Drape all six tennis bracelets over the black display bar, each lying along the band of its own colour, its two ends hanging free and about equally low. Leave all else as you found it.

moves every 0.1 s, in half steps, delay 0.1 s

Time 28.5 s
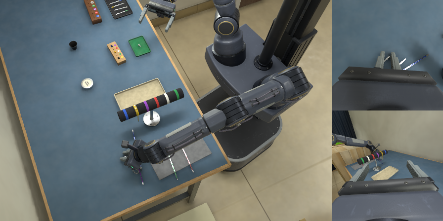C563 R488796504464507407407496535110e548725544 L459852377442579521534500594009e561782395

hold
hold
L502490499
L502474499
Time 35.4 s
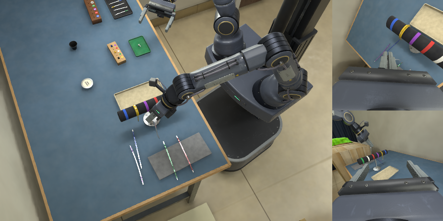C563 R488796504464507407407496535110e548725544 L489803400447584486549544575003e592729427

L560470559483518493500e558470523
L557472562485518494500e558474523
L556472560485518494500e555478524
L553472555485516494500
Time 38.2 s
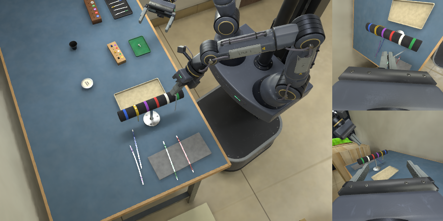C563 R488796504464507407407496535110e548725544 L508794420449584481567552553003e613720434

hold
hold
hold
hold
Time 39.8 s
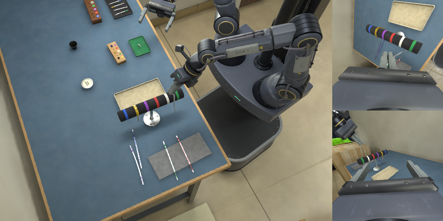C563 R488796504464507407407496535110e548725544 L506794422449584481567552553003e610721436

L487498511
L489498509
L491500510
L488502521
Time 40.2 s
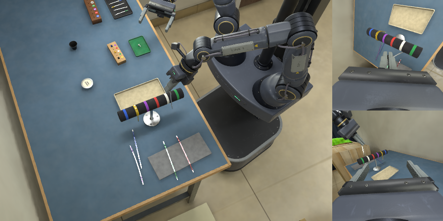C563 R488796504464507407407496535110e548725544 L502794424449584481567552553003e607722437

L485506539
L478516560
L475526574
L477544572
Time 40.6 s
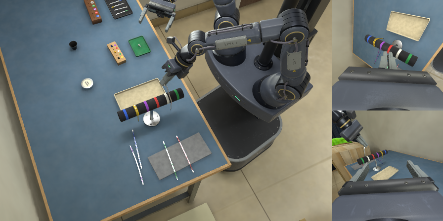C563 R488796504464507407407496535110e548725544 L497798437449584481567552553003e601724445

L482558561
L489574547
L495580526
L503574505
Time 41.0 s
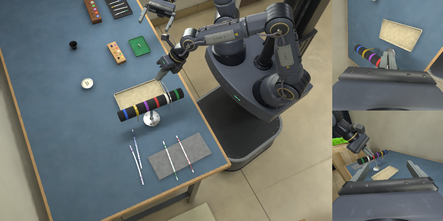C563 R488796504464507407407496535110e548725544 L494814447449584481567552553003e593729454

L509564490
L511554482
L509538484
L507520490
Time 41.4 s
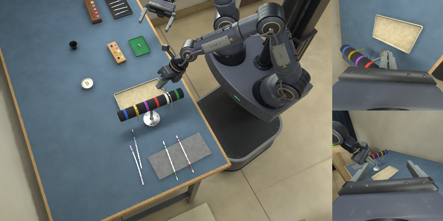C563 R488796504464507407407496535110e548725544 L495826444449584481567553553003e589731456

hold
hold
hold
L500480508
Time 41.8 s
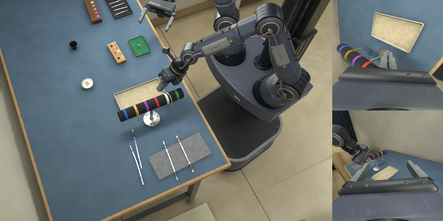C563 R488796504464507407407496535110e548725544 L495827444449584481567552553003e589731456

L496460515
L491436516
L489420509e521484479
L495416488
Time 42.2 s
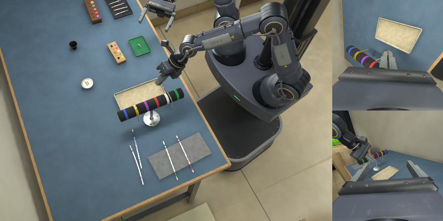C563 R488796504464507407407496535110e548725544 L493814447449584481567552553003e593729454

L502416465
L509430448
L514440437
L520458437
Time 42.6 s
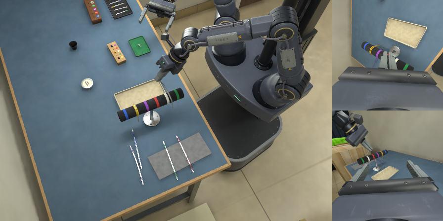C563 R488796504464507407407496535110e547725544 L494798436449584481567552553003e599725445

L522472444
L524484446
L522490452
L519494464
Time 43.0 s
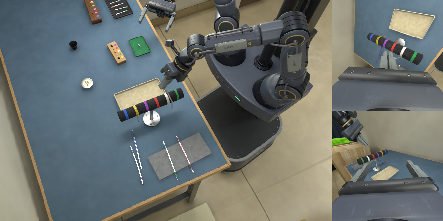C563 R488796504464507407407496535110e547725544 L499794425449584481567552553003e604723438

L515496475
L512498479
L509498482
L507498490
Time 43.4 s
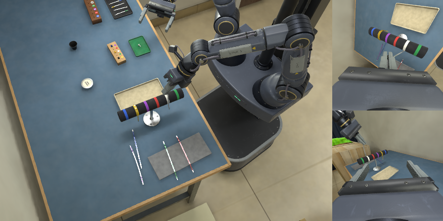C563 R488796504464507407407496535110e547725544 L501794420449584481567552553003e606722435

hold
hold
hold
hold
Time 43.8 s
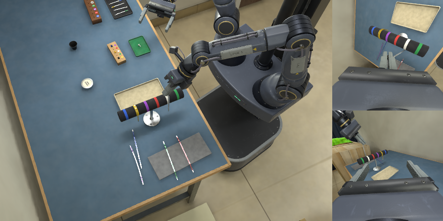C563 R488796504464507407407496535110e547725544 L501794419449584481567552553003e606722435

hold
hold
hold
L503498503
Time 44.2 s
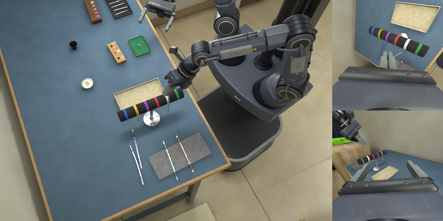C563 R488796504464507407407496535110e547725544 L501794419449584481567552553003e606722435

L504498507
L502498513
L499500518
L493502525
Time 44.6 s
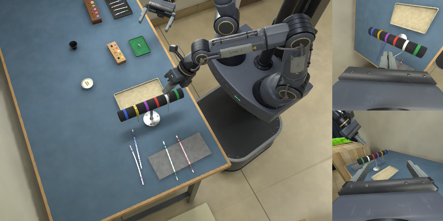C563 R488796504464507407407496535110e547725544 L501794422449584481567552553003e606722437

L488504534
L482508549
L475514564
L475526566
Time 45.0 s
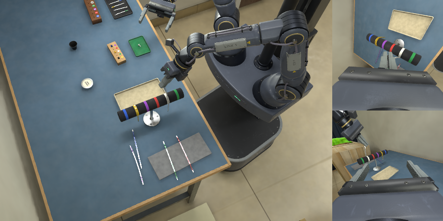C563 R488796504464507407407496535110e547725544 L496796433449584481567552553003e601724443

L480540561
L484554554
L490562543
L496570528
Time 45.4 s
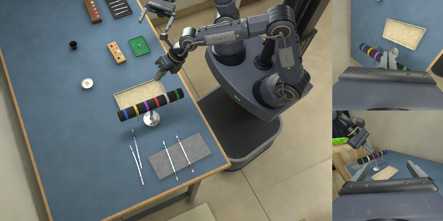C563 R488796504464507407407496535110e548725544 L492808445449584481567552553003e594728452

L503570511
L509564496
L514552487
L513542485
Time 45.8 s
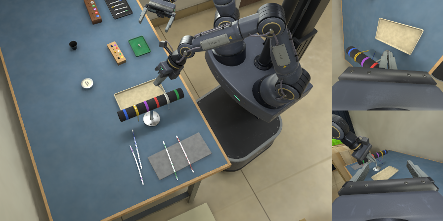C563 R488796504464507407407496535110e548725544 L493822445449584481567553553003e589731455

L510532486
L507516492
L505504497
hold
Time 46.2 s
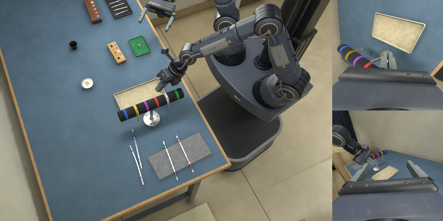C563 R488796504464507407407496535110e548725544 L494827443449584481567552553003e588732455

hold
hold
L502498501500500500515
hold
hold
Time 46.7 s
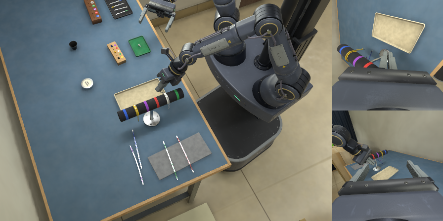C563 R488796504464507407407496535110e548725544 L494827443449584481567552553003e588732455

hold
L502498499
hold
hold
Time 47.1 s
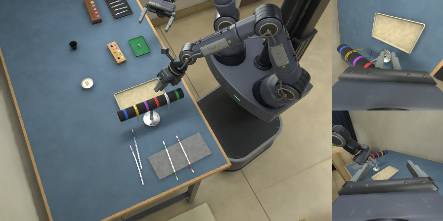C563 R488796504464507407407496535110e548725544 L494827443449584481567552553018e588732455

hold
hold
hold
hold
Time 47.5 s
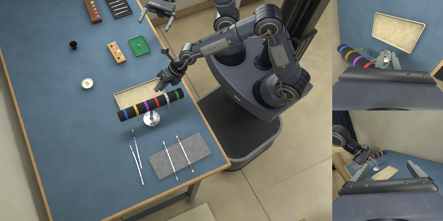C563 R488796504464507407407496535110e548725544 L494827443449584481567552553018e588732455

hold
hold
hold
hold
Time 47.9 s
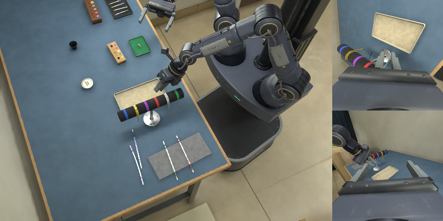C563 R488796504464507407407496535110e548725544 L494827443449584481567552553018e588732455

hold
hold
hold
hold
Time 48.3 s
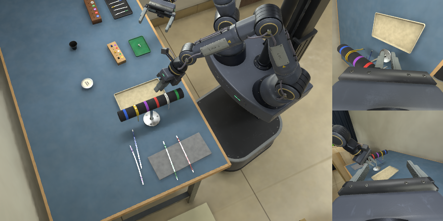C563 R488796504464507407407496535110e548725544 L494827443449584481567552553018e588732455

hold
L502478501504498499500
L502456499508496500500
L504430495515494500500e527478451
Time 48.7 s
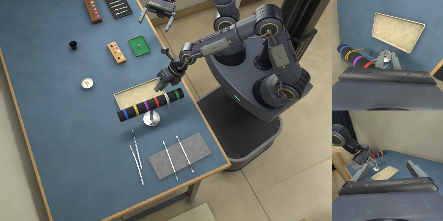C563 R488796504464507407407496535110e548725544 L494824443449584482566551555018e590730453

L507414490520492497500e534474439
L520422466523490498500e541476431
L536442442525488499500
L547472424524490496500
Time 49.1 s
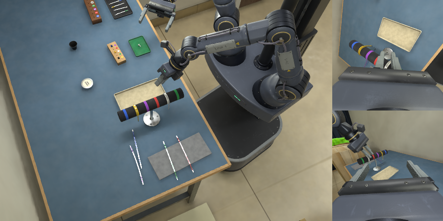C563 R488796504464507407407496535110e548725544 L497808438451587492562541566018e599725438

L553494417523490498500
L554516414523490498500
L551532419523490498500
L546550426521490498500
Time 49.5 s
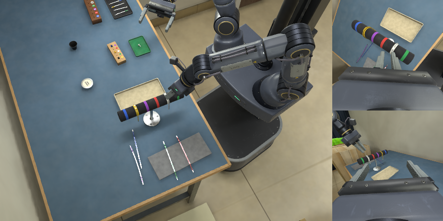C563 R488796504464507407407496535110e548725544 L508808420453588504558527577018e607724422

L544566434521490498500
L539574445521492498500
L538580447521490498500
L535574452521490498500
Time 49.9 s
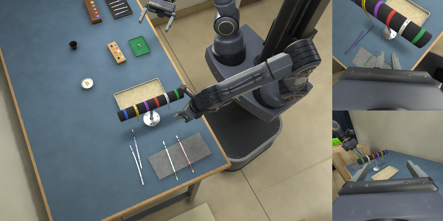C563 R488796504464507407407496535110e548725544 L516823406453587515552513585018e606728409

L534572454519492499500
L525556464515494500500
L517538476511496499500
L510518488
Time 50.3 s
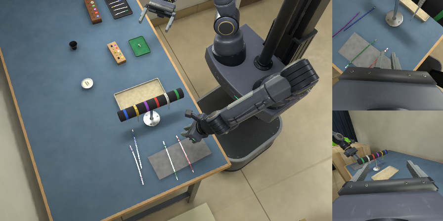C563 R488796503464507407407496535110e548725544 L522837397453585524547501588018e605734398

hold
hold
hold
L493510504
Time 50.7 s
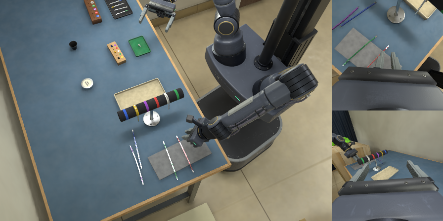C563 R488796504464507407407496535110e548725544 L523839396453585525547500588018e605734397

L485522510500498500500
L475536516
L467542520
L468540518
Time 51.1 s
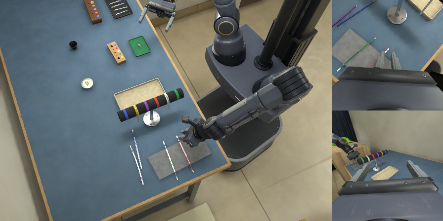C563 R488796504464507407407496535110e548725544 L517846399453585524546500589018e597739396

L477532514
L487526509
L495520503
L500510500
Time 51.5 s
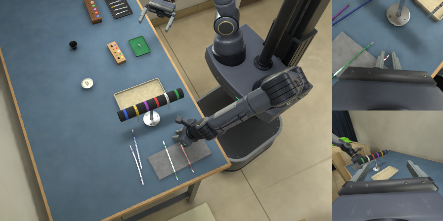C563 R488796504464507407407496535110e548725544 L514853401453585524546500589018e591743394

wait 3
L502502501500500500488
hold
hold
L502500501
hold
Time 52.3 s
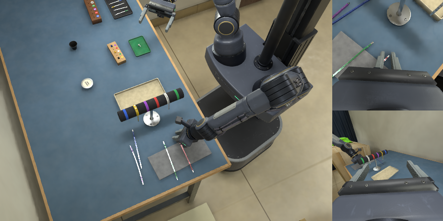C563 R488796504464507407407496535110e548725544 L514853401453585524546500589006e592743394

hold
L500492500
L500476500498500499500
L502452501491502502500
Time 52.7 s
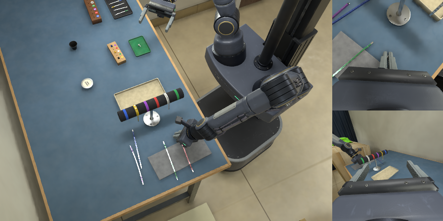C563 R488796503464507407407496535110e548725544 L513851401453585524546500589003e592742396

L504432501482506503500
L503420503477510502500
L501414502475512501500
L499412504472512502500
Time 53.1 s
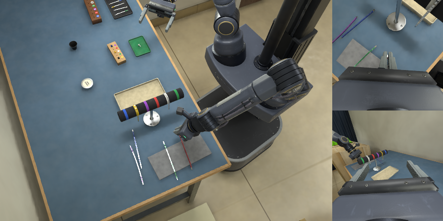C563 R488796504464507407407496535110e548725544 L514836402453587515551513585003e599731408

L494412505472512504500
L487414509472512504500e529472550
L480420517472512502500e520480547
L471424529472512502500
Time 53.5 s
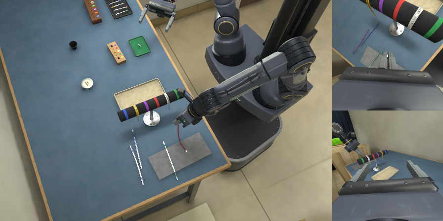C563 R488796504464507407407496535110e548725544 L511817403451587501558532575003e605724420

L461426543472512502500
L457430548472512502500
L459434542472510502500
L469444528476508504500
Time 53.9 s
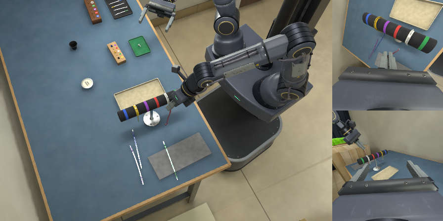C563 R488796504464507407407496536110e548725544 L503802412450585487564547561003e604723433

L479458515483508501500
L490474505491504502500
L498490501
hold
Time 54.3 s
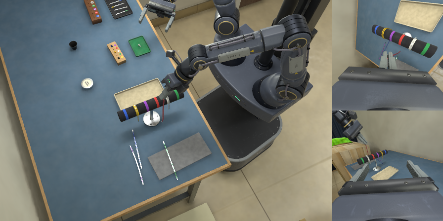C563 R488796504464507407407496535110e548725544 L498794416448583480565554553003e603723436

hold
hold
hold
hold
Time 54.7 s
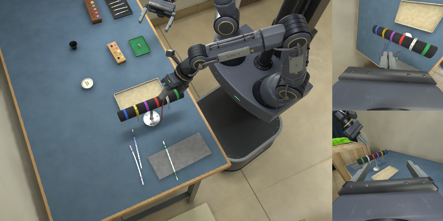C563 R488796504464507407407496535110e548725544 L498794415448583480565554553003e603723436

hold
hold
hold
hold
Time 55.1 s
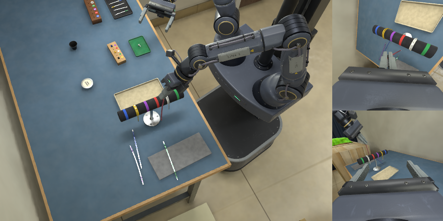C563 R488796504464507407407496535110e548725544 L498794415448583480565554553003e603723436

hold
hold
hold
hold
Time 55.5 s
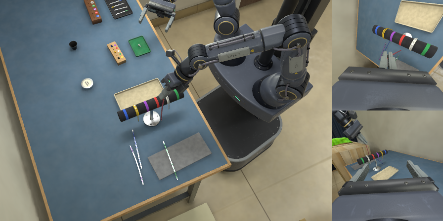C563 R488796504464507407407496535110e548725544 L498794415448583480565554553003e603723436

hold
hold
hold
hold
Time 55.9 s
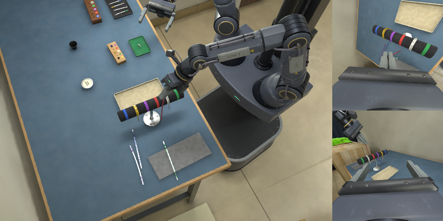C563 R488796504464507407407496535110e548725544 L498794415448583480565554553003e603723436

hold
hold
L496500515498502499500
L488502536
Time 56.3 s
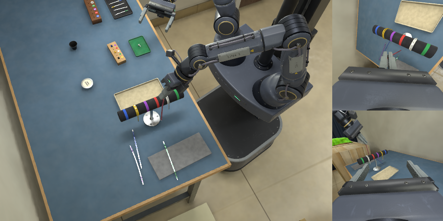C563 R488796504464507407407496535110e548725544 L498794416448583480565554553003e603723437

L479504558
L471508571
L467518572
L467532570
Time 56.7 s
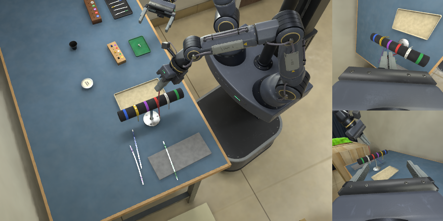C563 R488796504464507407407496535110e548725544 L492796429448583480566554552003e597726445

L470548560
L474558547501502502500
L482572534
L490574520
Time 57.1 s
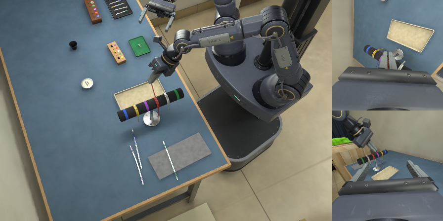C563 R488796504464507407407496535110e548725544 L485807441447583480566554552003e588731453

L499572504
L505560489
L509548484500500500500
L510536486
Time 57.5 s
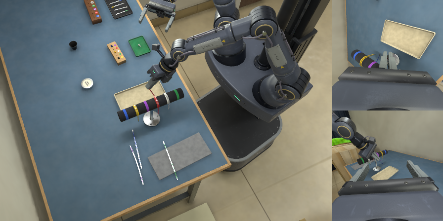C563 R488796504464507407407496535110e548725544 L484823441447583480566554552003e583735455

L507520492
hold
hold
hold
